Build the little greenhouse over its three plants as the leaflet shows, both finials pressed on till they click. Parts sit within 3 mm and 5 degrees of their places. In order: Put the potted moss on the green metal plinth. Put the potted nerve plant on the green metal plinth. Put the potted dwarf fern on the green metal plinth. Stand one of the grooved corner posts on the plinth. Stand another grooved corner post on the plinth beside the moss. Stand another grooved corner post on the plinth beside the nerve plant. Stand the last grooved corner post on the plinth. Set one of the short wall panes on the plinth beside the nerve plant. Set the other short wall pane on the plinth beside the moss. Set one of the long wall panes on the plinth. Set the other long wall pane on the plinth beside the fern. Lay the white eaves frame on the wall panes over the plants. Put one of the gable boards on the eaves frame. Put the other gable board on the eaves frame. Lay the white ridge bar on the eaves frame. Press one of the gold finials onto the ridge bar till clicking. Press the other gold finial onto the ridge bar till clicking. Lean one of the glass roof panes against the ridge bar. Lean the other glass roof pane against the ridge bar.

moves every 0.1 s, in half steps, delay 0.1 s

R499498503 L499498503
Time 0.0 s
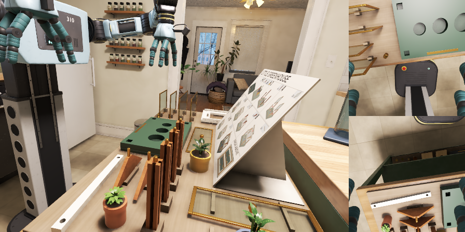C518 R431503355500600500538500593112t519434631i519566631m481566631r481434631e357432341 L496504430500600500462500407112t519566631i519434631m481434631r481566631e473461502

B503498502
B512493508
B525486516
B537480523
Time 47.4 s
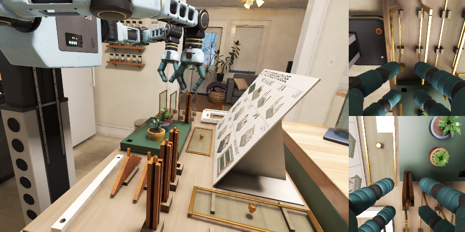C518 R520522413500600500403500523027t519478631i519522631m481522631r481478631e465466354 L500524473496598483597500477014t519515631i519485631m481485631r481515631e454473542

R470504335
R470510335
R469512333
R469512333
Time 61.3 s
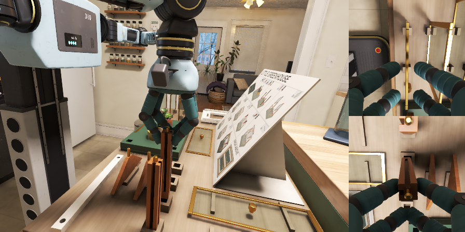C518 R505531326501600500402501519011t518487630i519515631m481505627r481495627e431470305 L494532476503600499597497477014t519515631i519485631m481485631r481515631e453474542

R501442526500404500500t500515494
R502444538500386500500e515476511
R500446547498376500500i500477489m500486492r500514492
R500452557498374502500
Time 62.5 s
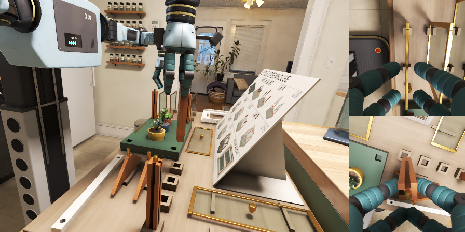C518 R507516352501600498518498402012t518487630i519515631m481505628r481494628e441464312 L494532476503600499597497477014t519515631i519485631m481485631r481515631e453474542

R500540557500372498500r500511494
R500548551500374498500
R500550541500380500500
R500546529500398500500
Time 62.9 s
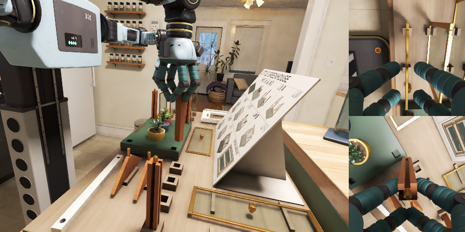C518 R508523362503600498583497444012t518487630i519515631m481505628r481494628e445467316 L495532476503600499597497477014t519515631i519485631m481485631r481515631e453474542

R498536519500422500500t501512495i500481492m500490495r500510495
R498522511500452498500
hold
hold
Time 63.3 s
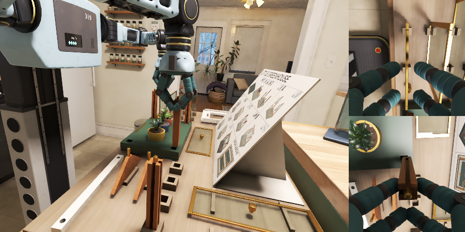C518 R508528364503600499597496476012t519487630i519515631m481505628r481494628e446470316 L495532476503600499597497477014t519515631i519485631m481485631r481515631e453474542

R498500498
R498500498502500500500
hold
hold
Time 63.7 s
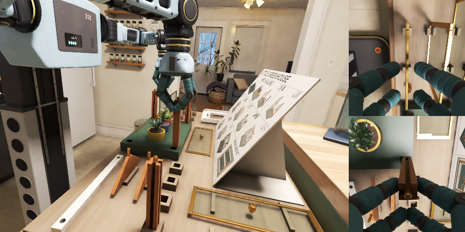C518 R508528364504600499597496477012t519487630i519515631m481505628r481494628e446470316 L495532476503600499597497477014t519515631i519485631m481485631r481515631e453474542

hold
R491498498
R487500497
R487502497i500482492
R491504498t499512495
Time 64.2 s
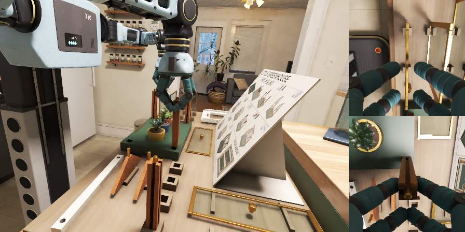C518 R507529364504600500597496477012t519487630i519515631m481505628r481494628e445470315 L495532476503600499597497477014t519515631i519485631m481485631r481515631e453474542

R494510499
R498514498
R500520500498500502500
R502522500499500504500
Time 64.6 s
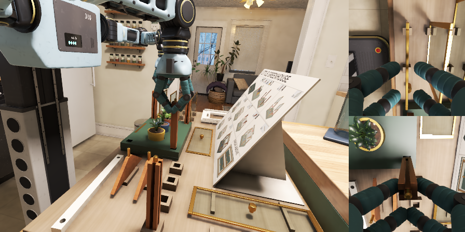C518 R506530364504600500597496477012t518487630i519515631m481505628r481494628e445471315 L495532476503600499597497477014t519515631i519485631m481485631r481515631e453474542

R502524500
R502526500499500504500i501479490m500489494r500511494
R502520498t501512495m500488494r500512494
R500512498498500502500i500478490
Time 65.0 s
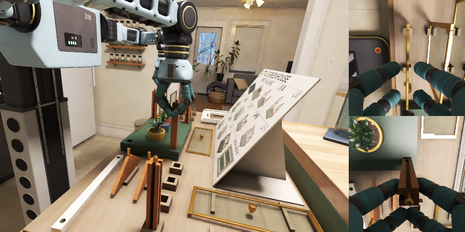C518 R507533364501600499597498477011t518488630i519516631m481505628r481494628e447472317 L494532476503600499597497477014t519515631i519485631m481485631r481515631e453474542

Rt500513495m500487493r500513493
hold
hold
R500500498
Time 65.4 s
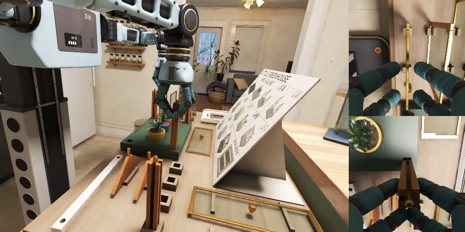C518 R507534364501600499597499477011t518488630i519515631m481505628r481494628e447472317 L494532476503600499597497477014t519515631i519485631m481485631r481515631e453474542

R498496498
R498490498
R498488498
R498488498t500510497i501482493m500491496r500509496
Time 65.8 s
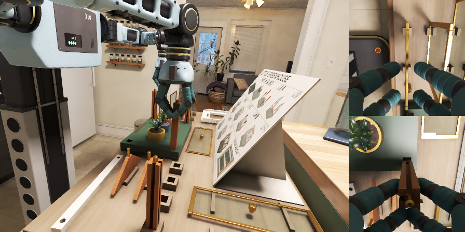C518 R507533364501600499597499477011t518488630i519515631m481505628r481494628e447472317 L495532476503600499597497477014t519515631i519485631m481485631r481515631e453475542

Rt500507498i501486495m500495498r500506498
Rt500505498i501489496m500498499r500502499
Rt500504498i501492497m500501500r500500501
Rt500503499i500493498r500499500
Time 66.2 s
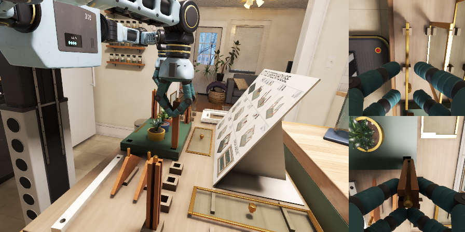C518 R507532364501600499597499477011t518487630i519515631m481507628r481493629e447471317 L495532476503600499597497477014t519515631i519485631m481485631r481515631e453474542

hold
hold
R495500503500504500500
R491500506500506500500
R491502506500506500500
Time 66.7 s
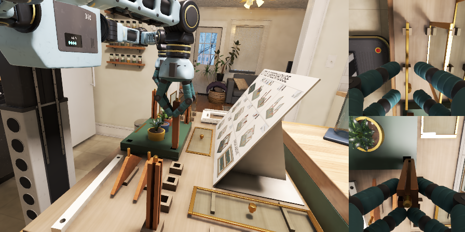C518 R507532364501600499597499476011t518487631i519515631m481507628r481492628e447471317 L495532476503600499597497477014t519515631i519485631m481485631r481515631e453474542

R493504504
R496508501
R498512500
R500518498502500502500
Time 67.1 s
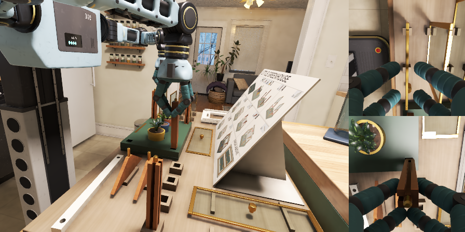C518 R506533365500600498597499474011t518487631i519514631m481507628r481492628e447472317 L495532476503600499597497477014t519515631i519485631m481485631r481515631e453474542

R501520496505500503500
R501524494
R503522493505500503500t500505498m500499500r500501500
hold
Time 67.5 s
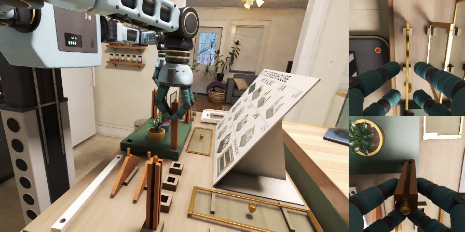C518 R506535365499600500597501474011t518487631i519515631m481507628r481492628e447473317 L494532476503600499597497477014t519515631i519485631m481485631r481515631e453474542

R499508496t500507498i500491497m500497499r500503499
Rt500508497i500489496m500495498r500505498e500496498
Rt500509496i500487494m500494497r500506497
Ri500486494m500493497r500507497
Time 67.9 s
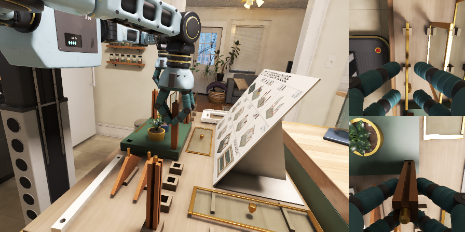C518 R507537364498600502597502474012t518487631i519516631m481507628r481493628e447474317 L495532476503600499597497477014t519515631i519485631m481485631r481515631e453474542

Rt501510496i500484493m500492496r500508496
R498496500t501511496i500483493m500491496r500509496
R498490500t500512495i500481492m500490495r500511495
R498484500
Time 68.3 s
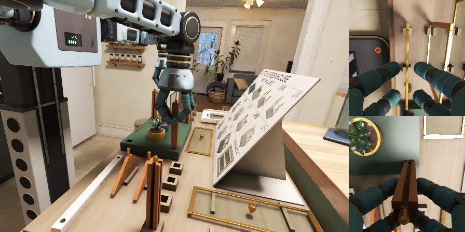C518 R507537364498600502597502474012t519487630i519516631m481506628r481494628e447473317 L494532476503600499597497477014t519515631i519485631m481485631r481515631e453474542

R498480498t500508497i500487495m500495498r500505498
R498482498t500504499i500492498m500501500r500499500
R498488498
hold
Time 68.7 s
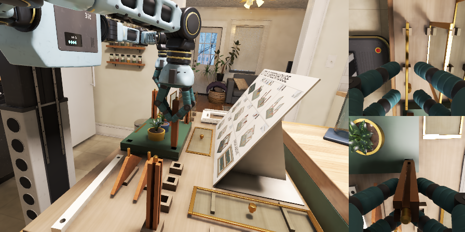C518 R507535364498600501597502474013t518487631i519516631m481507628r481493628e447472317 L494532476503600499597497477014t519515631i519485631m481485631r481515631e453474542

Rt500505498
hold
hold
R496504499500498500500
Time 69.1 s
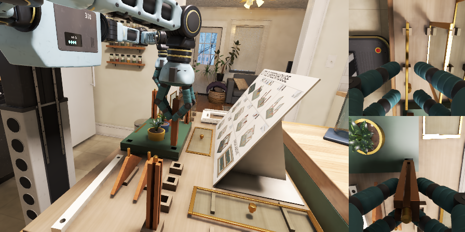C518 R507534364498600501597502474013t518487631i519516631m481507628r481493628e447472317 L495532476503600499597497477014t519515631i519485631m481485631r481515631e453474542

R496508499500494500500
R496516499
R496522501
R498524500
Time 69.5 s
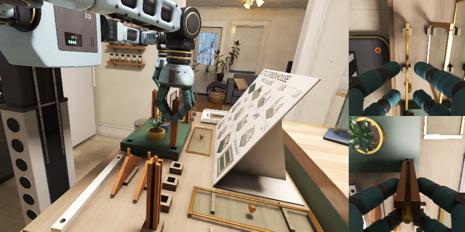C518 R507535364498600501597502476013t518487631i519516631m481507628r481493628e447473317 L494532476503600499597497477014t519515631i519485631m481485631r481515631e453474542

R498524500
R500524498500500502500t500506498i500490496m500497499r500503499
R500522498t500507498i500487495m500495498r500505498
R500516498t500508497i500485494m500493497r500507497
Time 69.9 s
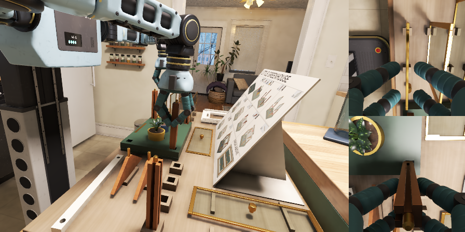C518 R507539364498600501597502477013t518487630i519516631m481507628r481493628e447474317 L494532476503600499597497477014t519515631i519485631m481485631r481515631e453474542

Rt500510496i500484493m500492496r500508496
Rt500511496i500482493m500491496r500509496
Rt500512495i501481492m500490495r500510495
hold
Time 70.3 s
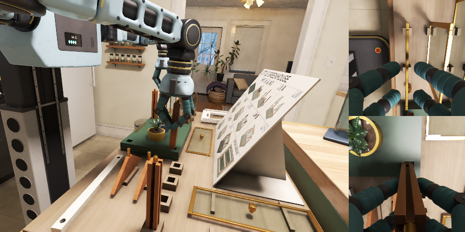C518 R507541364497600502597503477011t518488630i519515631m481506628r481494628e448475317 L494532476503600499597497477014t519515631i519485631m481485631r481515631e453474542

Rt500511496
R498498498
R498488498
R498478498
R498470500t500508497i501485494m500494497r500506497
R496472501t500505499i501491497m500499500r500501500
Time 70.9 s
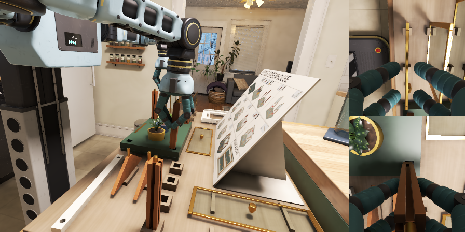C518 R507539364497600502597503477012t518488630i519516631m481506628r481494628e448474317 L495532476503600499597497477014t519515631i519485631m481485631r481515631e453474542

R496480501t500504499i501493498m500501501r500499501
Ri501493497
Ri501493497r500499500
Rt500504498i501493498m500501500
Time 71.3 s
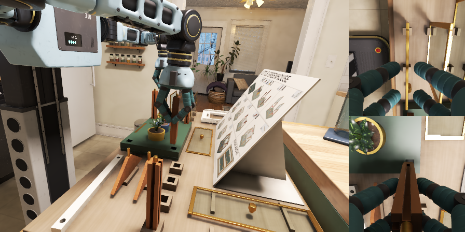C518 R507536364497600502597503477013t518487631i519516631m481507629r481493629e448473317 L494532476503600499597497477014t519515631i519485631m481485631r481515631e453474542

Ri501494498r500499500
Ri501494498
Ri501492498m500499500r500501500
R498502498t500505498i501491497m500498499r500502499
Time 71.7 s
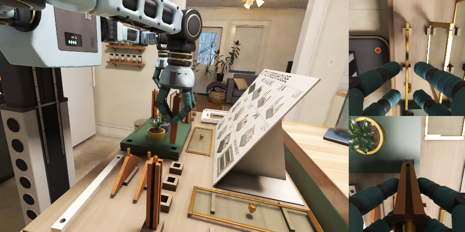C518 R507536364497600502597503477013t518487631i519517631m481508629r481492629e448473317 L495532476503600499597497477014t519515631i519485631m481485631r481515631e453474542

R502510498500498500500i501490497
R505518497i501491497
R506518499
R504516499
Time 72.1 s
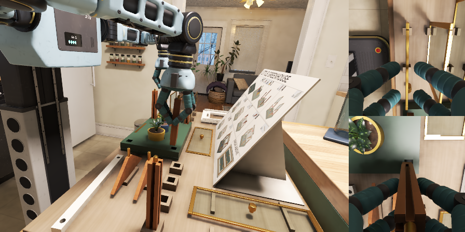C518 R508538364497600501597503478013t518487631i519516631m481507629r481493628e448474318 L495532476503600499597497477014t519515631i519485631m481485631r481515631e453474542

R500514500
R498516498
R496520499499500496500i501491496
R494522499i501491496
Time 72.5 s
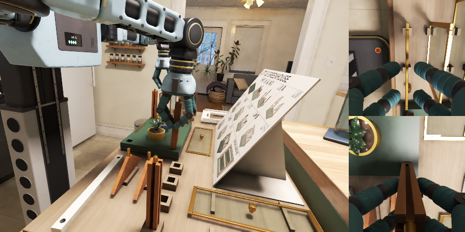C518 R508541364497600501597503478013t518487631i519516631m481507629r481493628e448475318 L495532476503600499597497477014t519515631i519485631m481485631r481515631e453474542

R494522499499500494500i501491496m500498499
R494518499499500494500i501491497r500502499
R494512501t500506498i501490497
R496506501i501490497r500503499
